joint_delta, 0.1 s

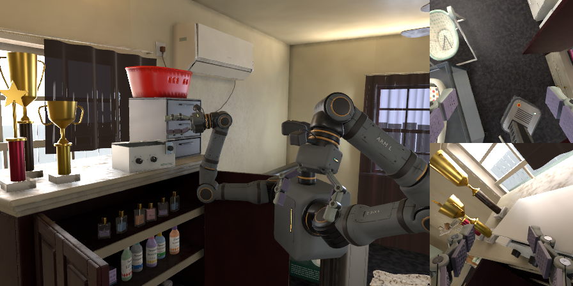R joints 79 23 117 22 -111 58, 520 -298 689, 99 -5 -11, -12 -67 -73, 69. L joints 48 121 107 115 -108 -142, 303 463 555, 39 20 -90, 48 -88 2, 106. Torso joints 940. Camera 604 1057 762, -20 -97 -11, -98 20 1

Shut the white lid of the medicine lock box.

R481418540347498550493
